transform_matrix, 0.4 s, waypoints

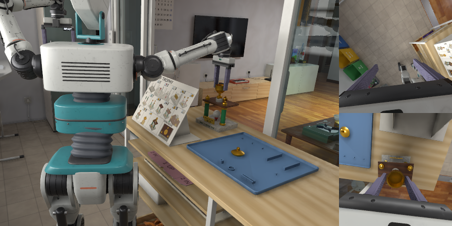R 396 -643 226, 1 0 -100, 90 43 1, 68. L 476 223 382, 0 0 -100, 0 -100 0, 128. Base. Camera -1092 -178 567, 94 -12 -32, -11 -99 5
right matrix: -0.432 0.902 0.005 0.396 0.902 0.432 0.002 -0.643 0.000 0.005 -1.000 0.226; gripper: 0.068
left matrix: 1.000 0.001 0.000 0.476 0.001 -1.000 -0.001 0.223 0.000 0.001 -1.000 0.382; gripper: 0.128
base: 0.000 0.000 0.000

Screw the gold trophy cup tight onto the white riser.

right matrix: -0.430 0.903 0.005 0.396 0.903 0.430 0.003 -0.643 0.000 0.006 -1.000 0.226; gripper: 0.054
